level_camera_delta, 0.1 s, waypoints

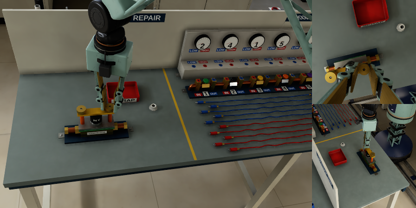R -72 726 697, 0 100 0, 99 0 -17, 30. Camera 876, 8 71 70, 99 -12 0

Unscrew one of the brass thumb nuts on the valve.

R500501501500441500471
